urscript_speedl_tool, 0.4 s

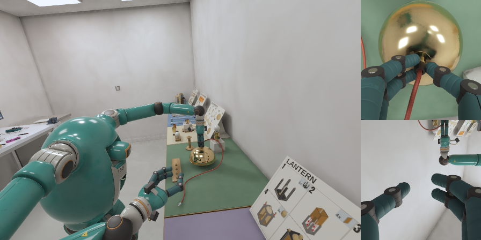R -53 345 473, 54 0 84, -84 -1 54, 28, tips 0 -23 146, 12 22 147, -12 22 147. L 95 499 985, 1 100 0, 18 0 98, 7, tips 0 14 145, 12 -9 146, -12 -10 146. Base. Camera 643, -3 30 95, 100 10 0

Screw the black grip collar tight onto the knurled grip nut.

speedl(in_tool([0.000, 0.000, 0.000, 0.00, 0.00, 0.00]), a=5) # right
rq_move(198) # right
set_thumb([0.000, 0.000, 0.000]) # right
set_index([0.000, 0.000, 0.000]) # right
set_middle([0.000, 0.000, 0.000]) # right
speedl(in_tool([0.001, 0.000, 0.000, 0.00, 0.00, 1.68]), a=5) # left
rq_move(255) # left
set_thumb([0.000, -0.006, -0.003]) # left
set_index([0.000, 0.003, -0.002]) # left
set_middle([0.000, 0.007, -0.002]) # left
set_base([0.000, 0.000, 0.000])
